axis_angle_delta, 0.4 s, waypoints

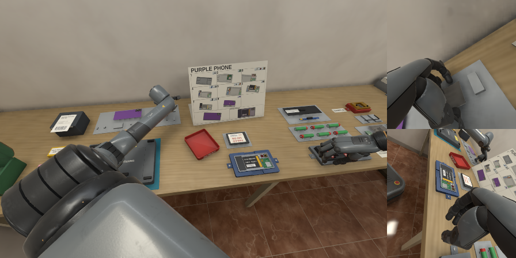R 650 -221 100, 0 -1 -100, -24 97 -1, 21, tips 17 28 124, 25 66 125, 6 66 125, -14 66 121. L 552 577 8, 1 0 -100, -60 -80 0, 32, tips 17 -14 110, 27 -79 111, 6 -44 75, -13 -41 66. Base. Head 36 49. Camera 113 46 606, 53 38 -76, 59 -81 0

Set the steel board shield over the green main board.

right position: 0.0 0.0 0.0; rotation: -0.41 -0.48 -0.77 0.9; thumb: 0.0 0.1 0.0; index: 0.0 0.0 0.0; middle: 0.0 -0.1 -0.1; ring: 0.0 0.0 0.0
left position: 0.0 0.0 0.0; gripper: 2.0; thumb: 0.0 -0.8 -0.2; index: 0.0 0.8 -0.2; middle: 0.0 0.0 -0.1; ring: 0.0 0.0 -0.1
base: 0.0 0.0 0.0
head: -0.1 0.0
